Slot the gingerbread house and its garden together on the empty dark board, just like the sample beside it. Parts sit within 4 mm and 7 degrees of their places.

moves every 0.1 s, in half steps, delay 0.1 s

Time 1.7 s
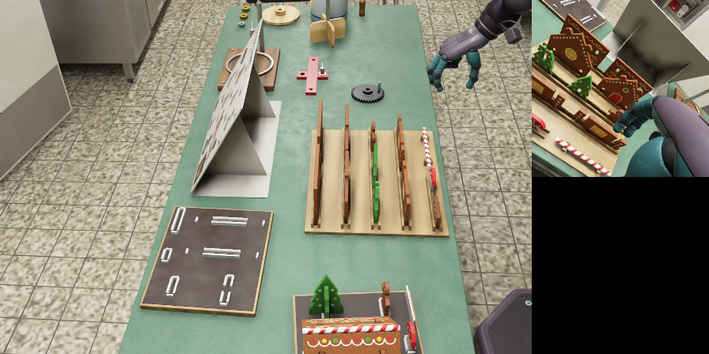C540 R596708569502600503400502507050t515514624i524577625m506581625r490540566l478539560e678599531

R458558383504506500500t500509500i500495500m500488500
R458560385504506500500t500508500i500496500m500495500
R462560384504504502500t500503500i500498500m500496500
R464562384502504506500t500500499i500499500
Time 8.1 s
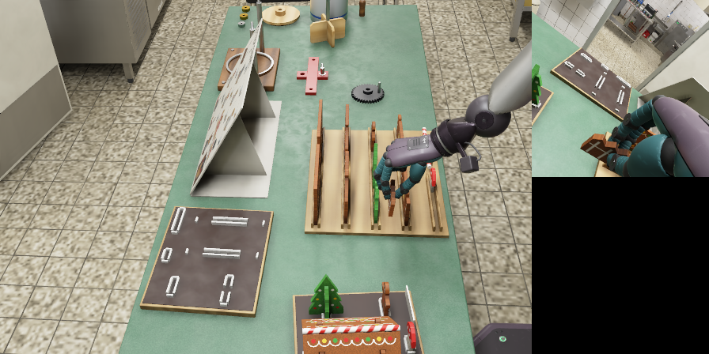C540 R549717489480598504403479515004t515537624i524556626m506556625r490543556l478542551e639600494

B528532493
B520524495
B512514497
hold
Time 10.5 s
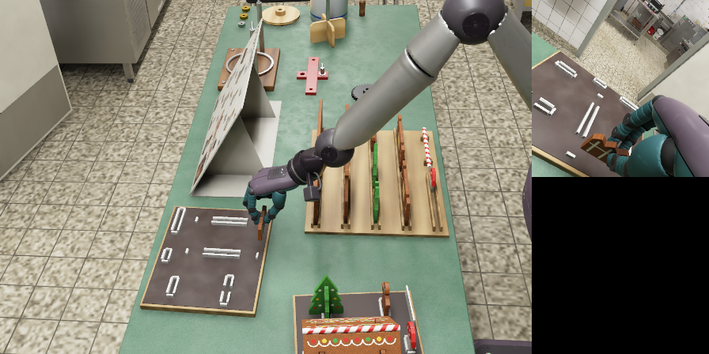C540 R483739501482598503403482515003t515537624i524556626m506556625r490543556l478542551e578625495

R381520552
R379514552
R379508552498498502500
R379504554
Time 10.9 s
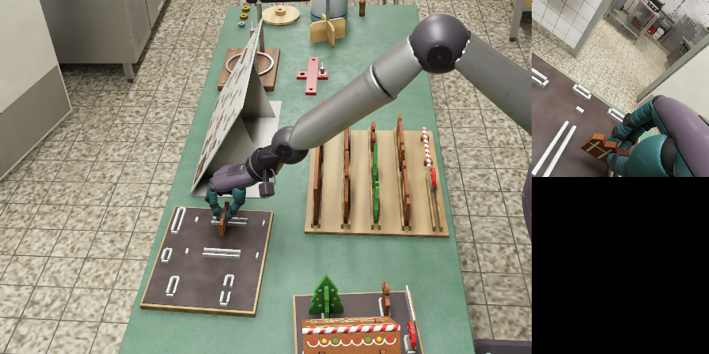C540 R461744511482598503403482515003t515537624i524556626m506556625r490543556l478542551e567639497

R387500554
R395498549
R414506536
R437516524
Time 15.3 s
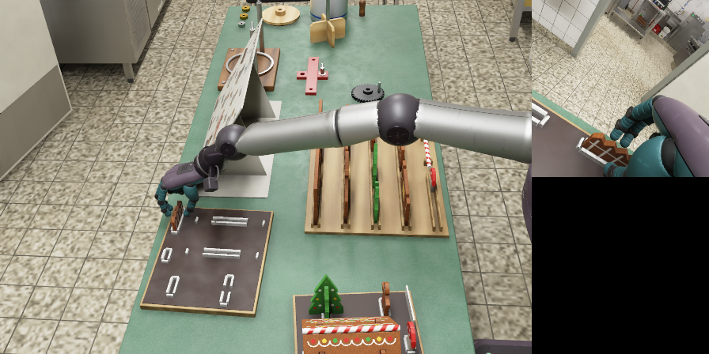C540 R436751522484599500402484513026t515526624i524567625m506567625r490540564l479539559e554679501

R566424467502500502500
R591446448
R610472434502500502500
R619490426502500500500
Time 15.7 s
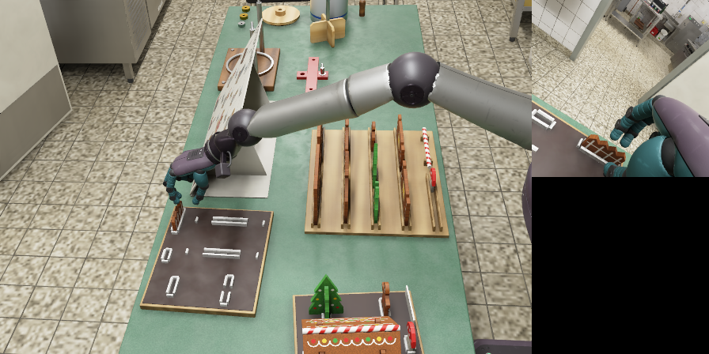C540 R445739518483599501402483513026t515526624i524567625m506567625r490540566l479539559e559654499

R621496426504500500500
R621496428504500500500
R624496434504500502500
R626496443
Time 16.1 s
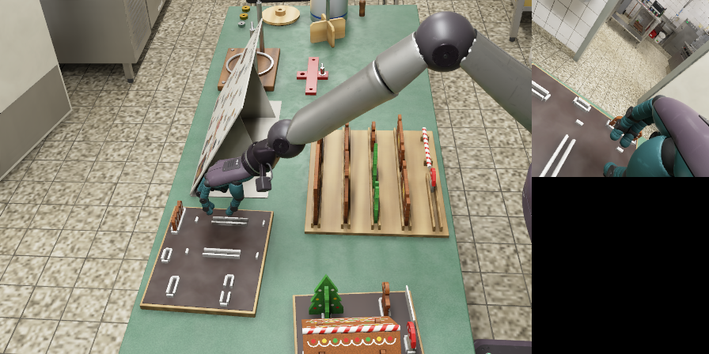C540 R465737505482598503403481512026t515526624i524567625m506567625r490540566l479539559e569635493

R631496455
R634496469502500500500e563440508
R637496485e564446524
R638496501502500502500e566452534
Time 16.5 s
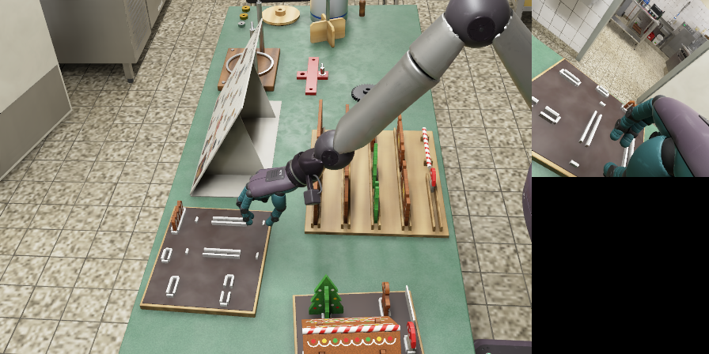C540 R487736495480598505403480512026t515526624i524567625m506567625r490540566l479539559e580622491

R637496517e567456542
R634496531e569462547
R629496545498498500500e570468553
R626496558
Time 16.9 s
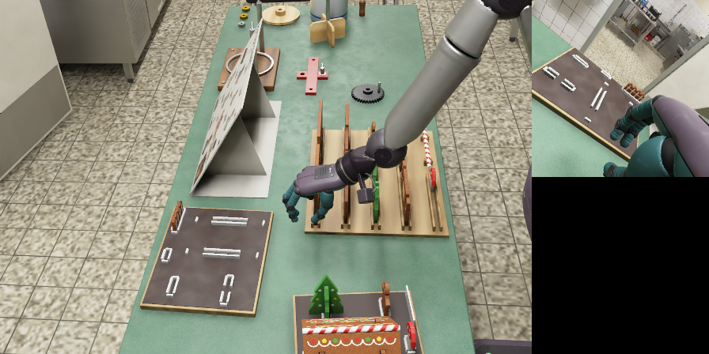C540 R511735497479598506403478512026t515526624i524567625m506567625r490540566l479539559e592614497

R623496566498498500500
R619496570
R617496572498498502500
R617496574
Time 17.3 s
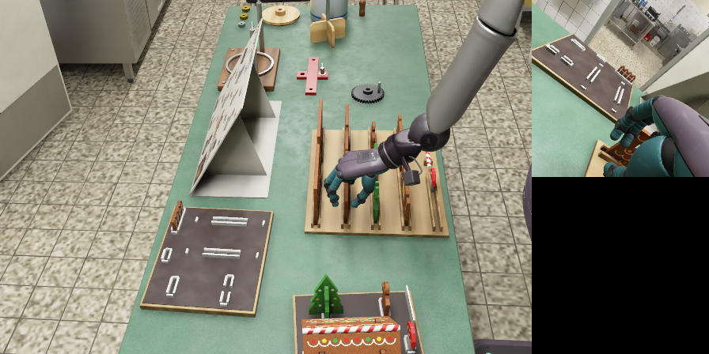C540 R532734508478597505403478511026t515526624i524567625m506567625r490540566l479539559e605609506

R615496576
R615496574
R615496574498498502500
R617496574
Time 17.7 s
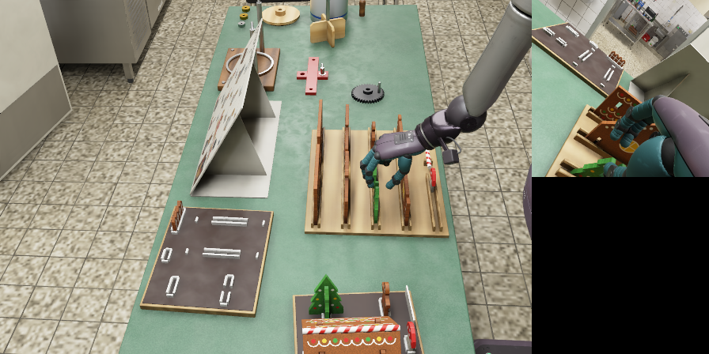C540 R552734520477597504403477511026t515526624i524567625m506567625r490540566l479539559e620607514

R617496574
R617496574
R611504571500498500500
R599526564498498500500
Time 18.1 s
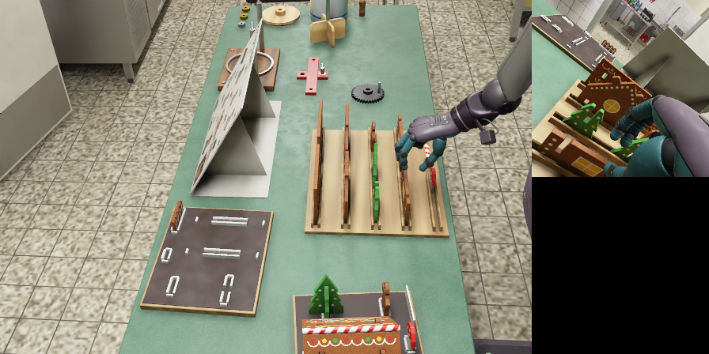C540 R572733533476597503404476511026t515526624i524567625m506567625r490540566l479539559e634606517

R576546551
R544558533e523546579
R517552517e515542567
R504534506
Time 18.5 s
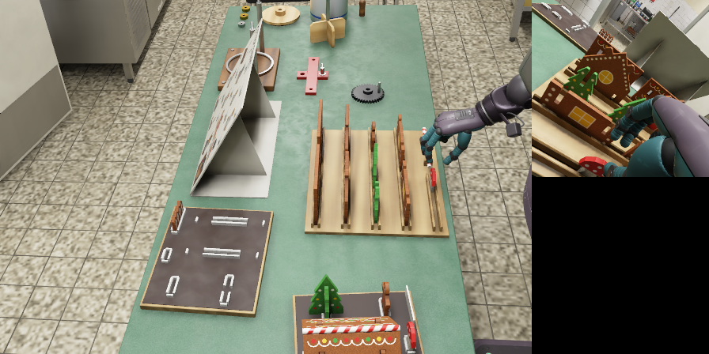C540 R587739543475597502404475510026t515526624i524567625m506567625r490540566l479539559e640611526

R500514500
hold
hold
hold
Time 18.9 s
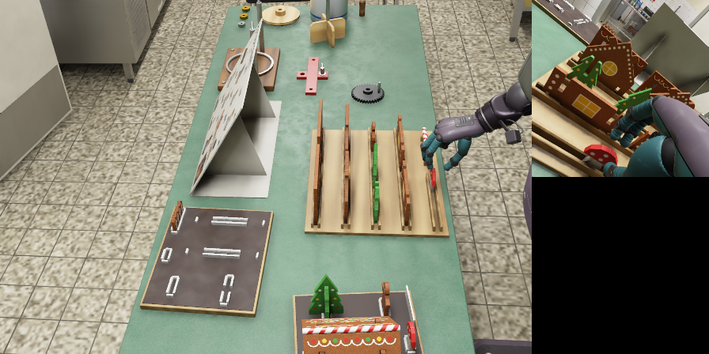C540 R587743544476597502404476510026t515526624i524567625m506567625r490540566l479539559e641615532

hold
hold
R498500498
hold
hold
R498500500
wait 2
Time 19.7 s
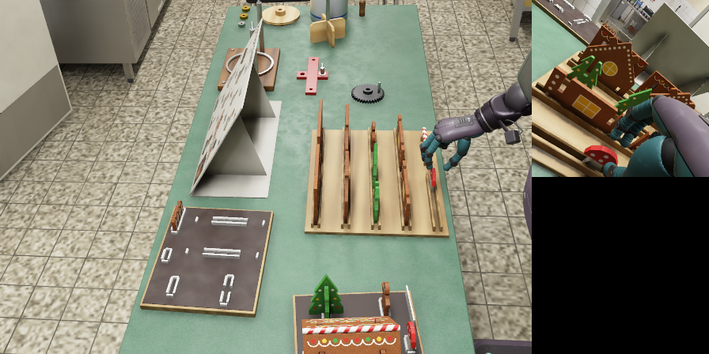C540 R587744543476597502404476510026t515526624i524567625m506567625r490540566l479539559e641615532

R498508498t500505500i500495500m500495500
R496518498
R494528498t500505500i500494500m500495500
R492532501t500505500i500494500m500495500
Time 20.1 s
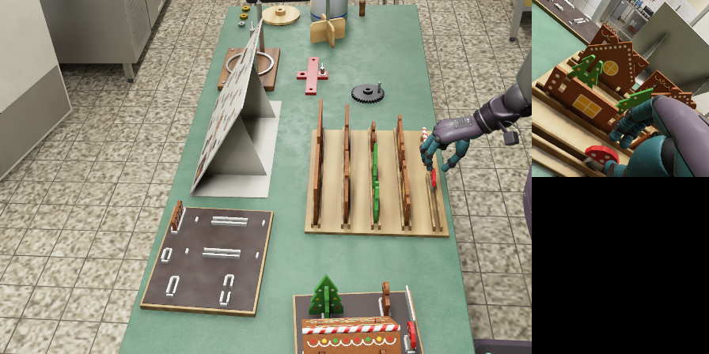C540 R586745543476597502404476510019t515530624i524564626m506563625r490540566l479539559e641616533

R492530501t500504500i500494500m500495500
R494524500t500504500i500494500m500495500
Rt500505500i500494500m500495500
Rt500503500i500494500m500495500
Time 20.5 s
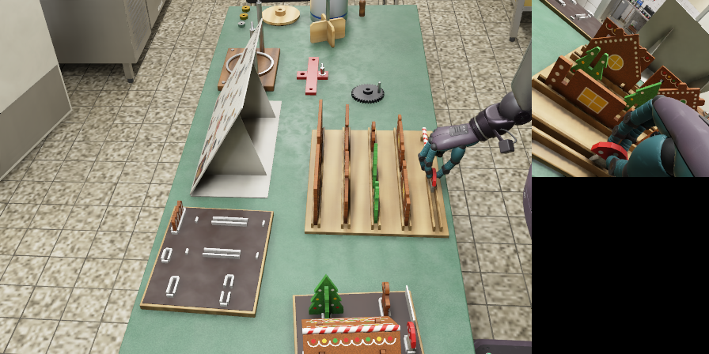C540 R585750544476597502403476510007t515535624i524557626m506557625r490540566l479539559e640621539

Rt500502499i499497499m500499499
Rt501507498i499496498m500498498r500500499l500500499
Rt501512496i498495497m500496497r500500497l501500497
Rt502513496
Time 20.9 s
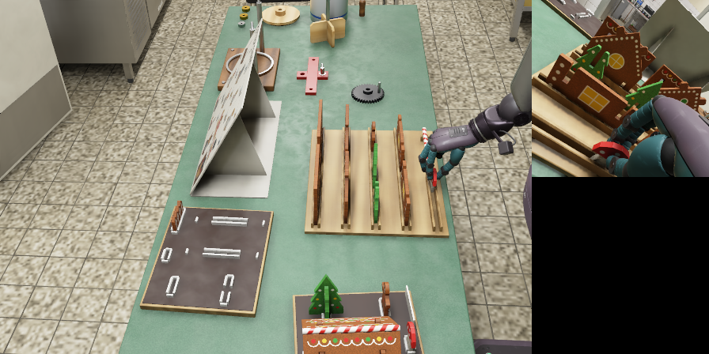C540 R585751544476597502403476510005t515535625i524555626m506556625r490540565l479539559e640621540

Ri498494498r500500497l501501497
Rt501511496m499495498r500500497l501500497
R500492498i499493497l500500498
R500482498r500500497l500500498
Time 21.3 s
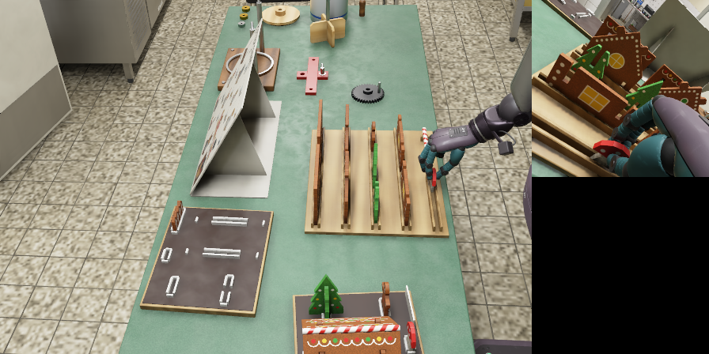C540 R585751544476597502403476510004t515537624i523555626m506556625r490540561l479539555e640621540

R500464498
R500454498i499494498r500501497l500501498
R500462498
hold
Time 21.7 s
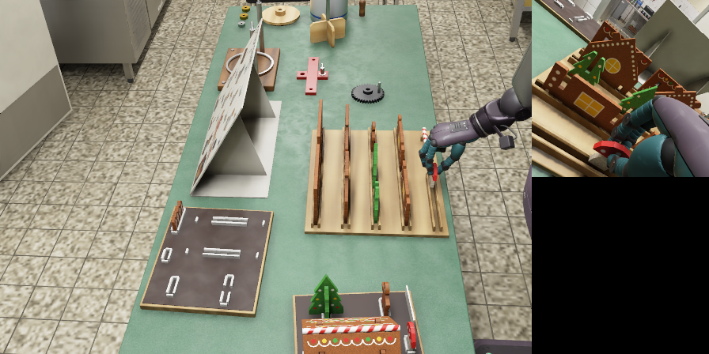C540 R585746544476597502403476510004t515536624i524555625m506556625r491540558l479540553e640617534

Rr499501499l500501499
R502498500
hold
Rr500502499l500501499
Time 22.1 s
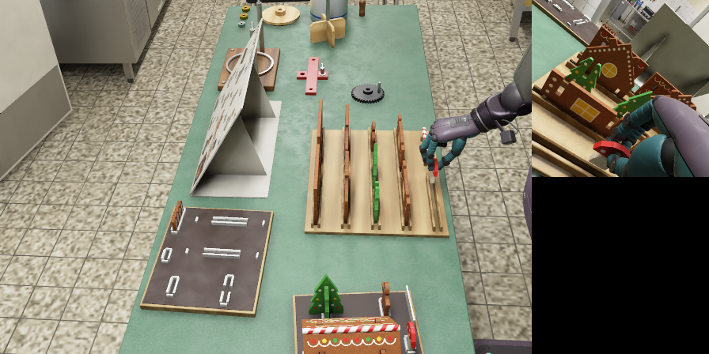C540 R585743544476597502403476510004t515536624i524555626m506556625r490541557l478541552e640615532

R500496500
R500476500
R498452498
R496418496
R487396489
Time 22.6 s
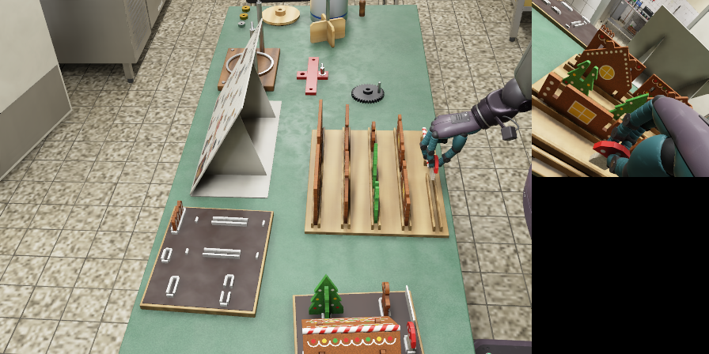C540 R585740544476597502404476510004t515536624i524555626m506556625r490543556l478542551e640612527

R464394474
R437410458500500498500
R412442444
R395472435500502498500
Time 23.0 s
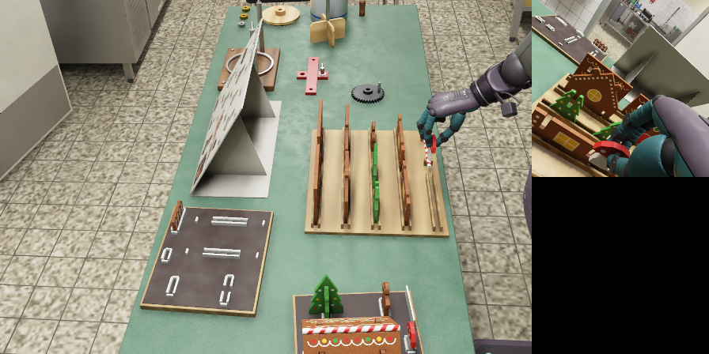C540 R579723540476597503403476510004t515536624i524555626m506556625r490543556l478542551e638602504

R389494429
R387502427
R387506427500502500500
R385506430
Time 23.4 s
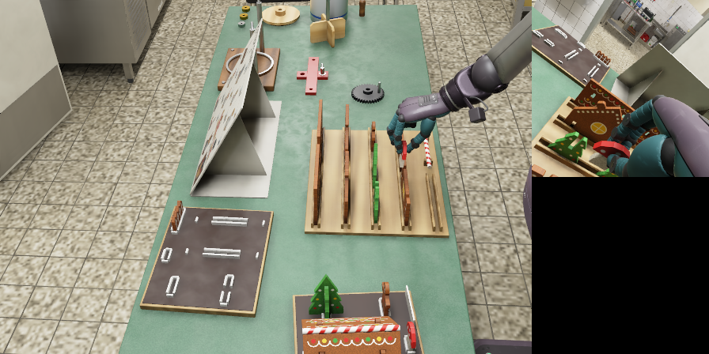C540 R560719529477597503403477511004t515536624i524555626m506556625r490543556l478542551e634601499

R383508434500502498500
R384508438
R382510442498502498500
R380512446
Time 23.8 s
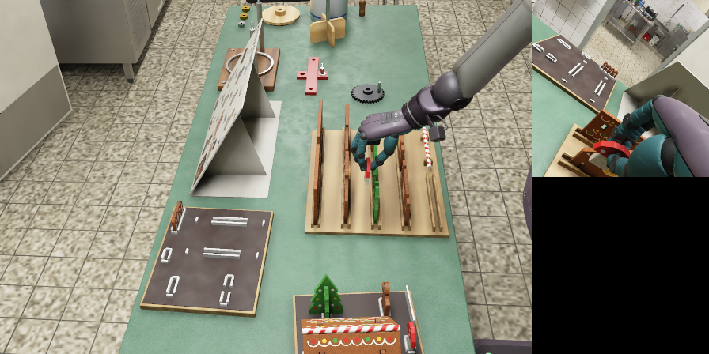C540 R540721517479598503403478511004t515536624i524555626m506556625r490543556l478542551e624603503

R376514450500502500500
R375516454500502500500
R373516460
R373516466500502500500
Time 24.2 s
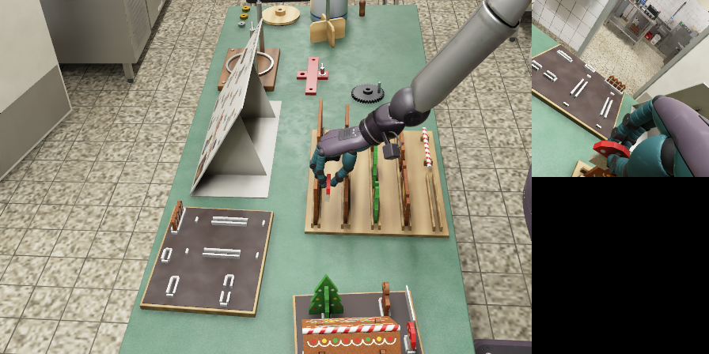C540 R518724509480598503403480513004t515536624i524554626m506556625r490543556l478542551e606607500

R372518473
R372520475
R372522479
R372522481500500500500
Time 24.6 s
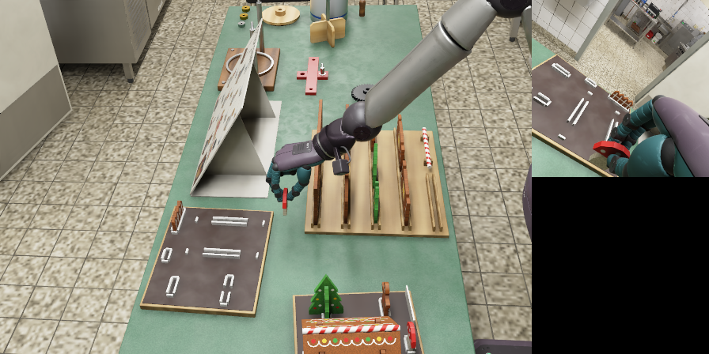C540 R495727503481598502403480513004t515536624i524554626m506556625r490543556l478542551e590615495

R371522483
R371522483
R371524483502502500500
R373524485
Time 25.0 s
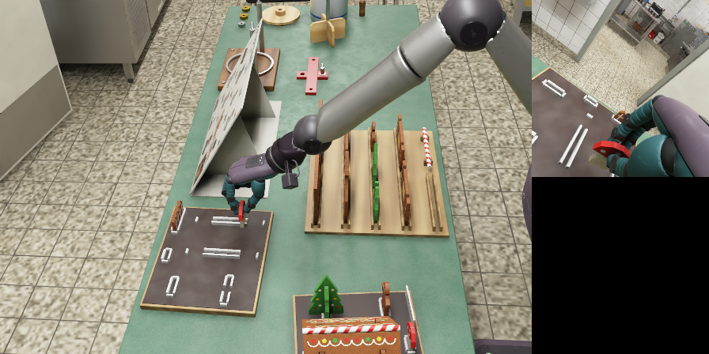C540 R472732500481598502403481513004t515536624i524554626m506556625r490543556l478542551e575627490

R371522485
R373522485500500500500
R383522488
R395524489
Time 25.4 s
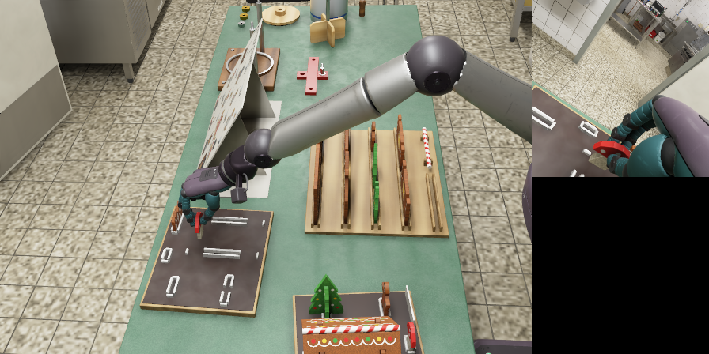C540 R449736497482598503403482513004t515536624i524554626m506556625r490543556l478542551e562646486

R417526494
R444536498
R470536500
R490524503t502511497i498493498
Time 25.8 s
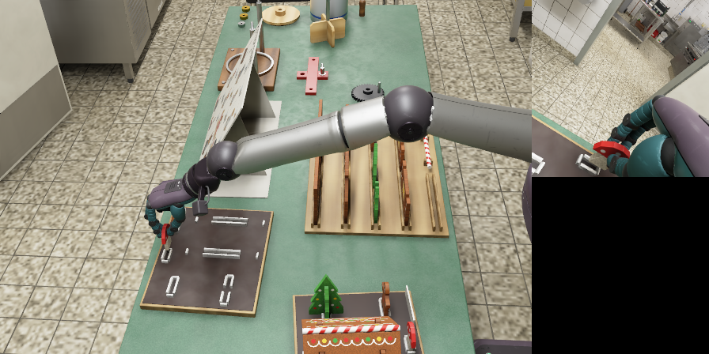C540 R433741495483598503402483513004t515536624i524554626m506556625r490543556l478542551e553668485

hold
hold
hold
hold
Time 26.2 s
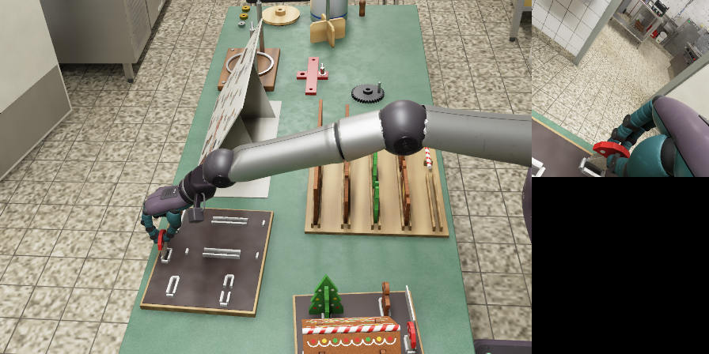C540 R431744495482598503403482513004t515536624i524554626m506555625r490543556l478542551e553673486

hold
hold
R504498504
hold
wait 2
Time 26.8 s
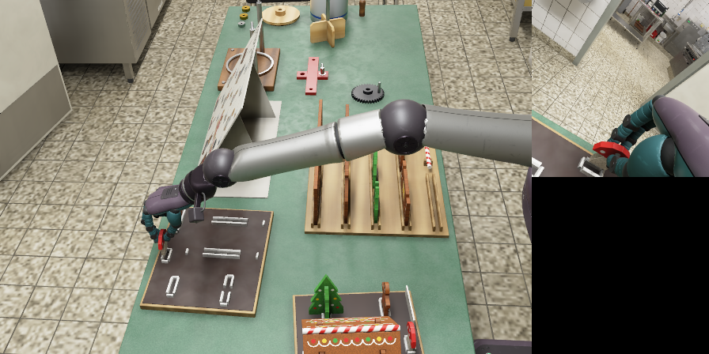C540 R431744495482598503403482513004t515536624i524554626m506555625r490543556l478542551e553673486

R504500502500504498500
R504504500502504496500
R504508500502504496500
R504512500
R502514502
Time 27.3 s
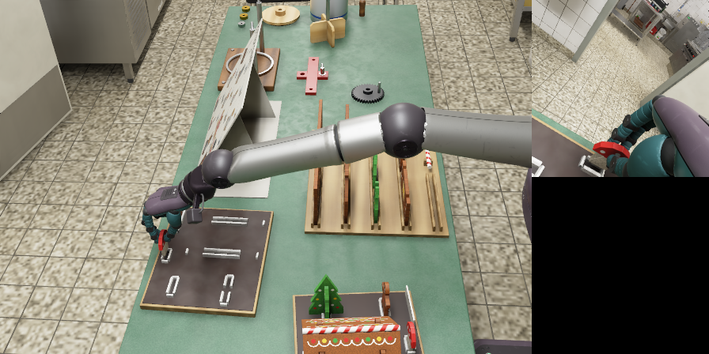C540 R431745495484599504403484515004t515536624i524554626m506555625r490543556l478542551e552675485

R502514502
R504516502
R504514502
R504508502
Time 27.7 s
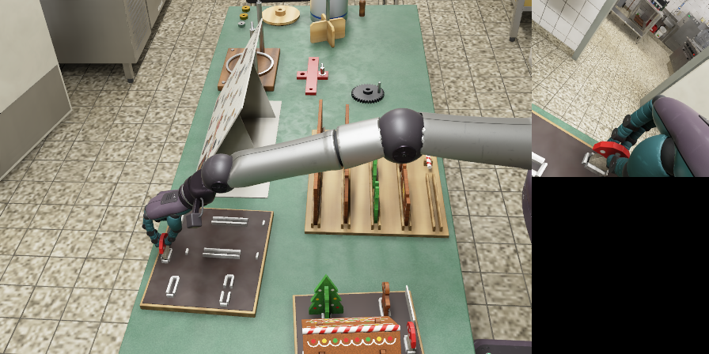C540 R431748495484599504403484515004t515536624i524554626m506555625r490543556l478542551e552678485

hold
hold
R502500500
hold
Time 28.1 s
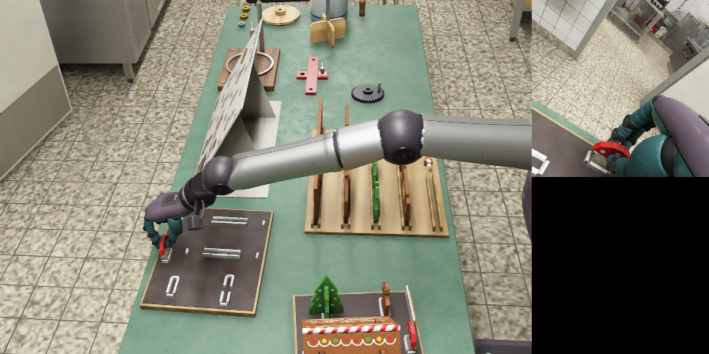C540 R431749495484599504403484515004t515536624i524554626m506555625r490543556l478542551e552678485

Rt501506498i499497499m500498499
Rt501500500i500499500m500500501
Rt500498500i500502500m500502500
Rt500496500i500504500m500504500
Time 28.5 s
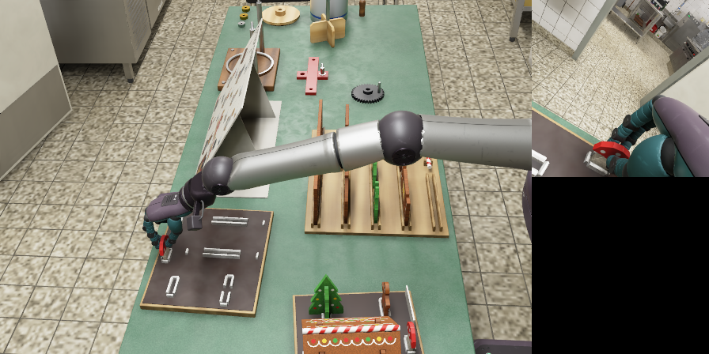C540 R431749495484599504403484515006t515535625i524555626m506556626r490543556l478542551e552679485

Rt500490499i501512499m500511499r500499502l500499501
R504498502t500491500i500512499r500497503l501497503
Rt500496500i500508500m500506500r500498506l500499504
Rr500499504l500499503
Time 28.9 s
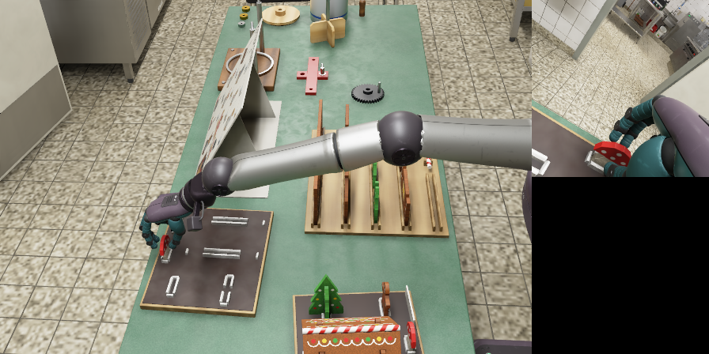C540 R431750495484599504403484515025t515526624i524566625m506566625r490541558l478540553e552679485

R506484502l500501504
R508462499r500500502l501499504
R526434500500500500500r500500502l501499504
R552418502500500496500r500500502
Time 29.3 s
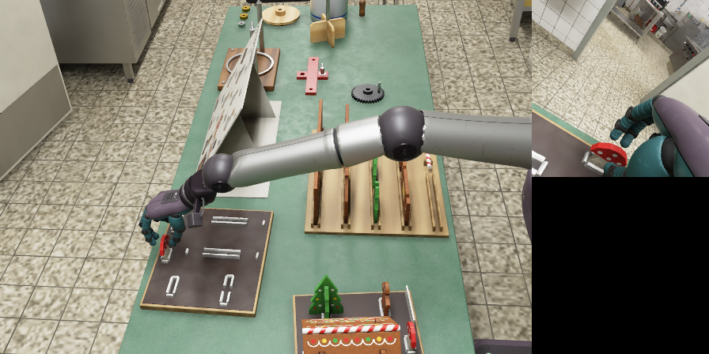C540 R432746495484599504403484515025t515527624i524567626m506566625r490540563l478539558e552676485

R585414506499498492500r500500502
R609426511499498490500r500500502
R623438514501496488500r500500502
R629446515501496488500
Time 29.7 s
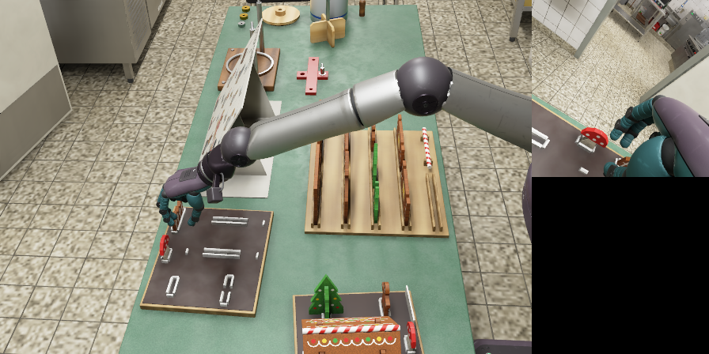C540 R446733496488599504402487515025t515527624i524567626m506566625r490540565l479539560e559651484

R629446515501496486500
R629448515499496486500
R629448515499498486500
R629448517501498486500
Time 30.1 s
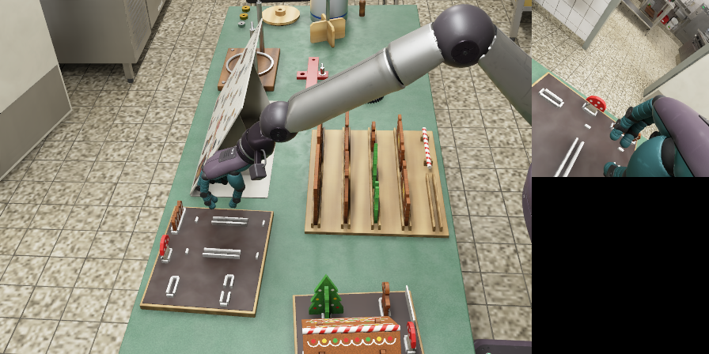C540 R468724498495600504401494513025t515527624i524567626m506566625r490540566l479539560e572630486

R629446515501496486500
R627446517501496486500
R627448517499496486500
R630452519499498486500
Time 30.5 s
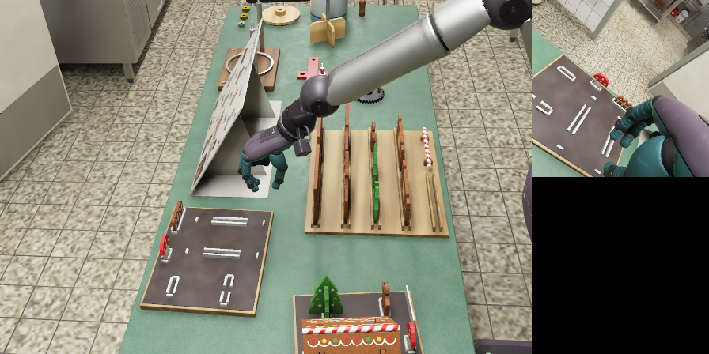C540 R491714501502600505401501511025t515527624i524567626m506566625r490540566l479539560e589615487

R630456523497498488500
R632462527497498490500
R631470535493498492500
R631480543491498493500
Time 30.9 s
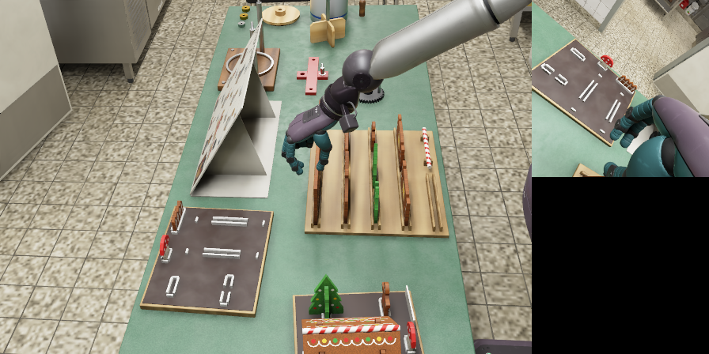C540 R514707504508600503401507509025t515527624i524567626m506566625r490540566l479539560e607605489

R630494551490498495500
R628506559488500499500
R623522566484500503500
R615536574480502507500
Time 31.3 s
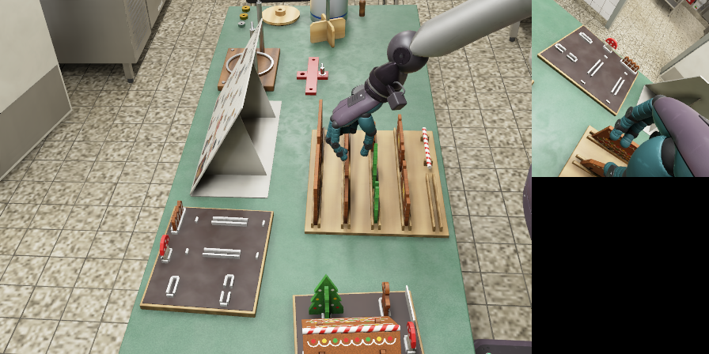C540 R536706513509600497401510508025t515527624i524567626m506566625r490540566l479539560e624600490

R606548579479502509500
R600556583479502511500
R592564580479502511500
R583574573481502511500
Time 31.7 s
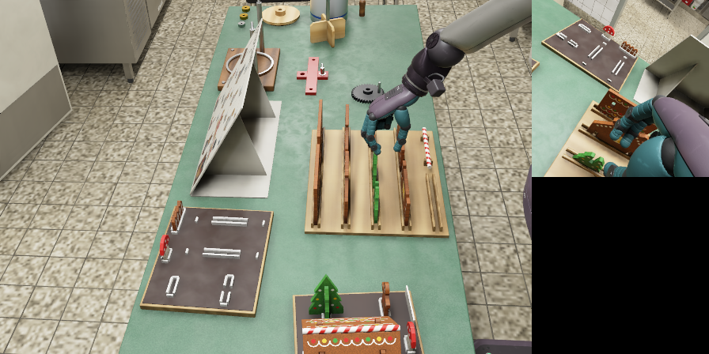C540 R555715525504599484401505509025t515527624i524567626m506566625r490540566l479539560e629600495

R568584556485502509500e479530598
R551594537490502507500
R533592518494500504500
R518580505
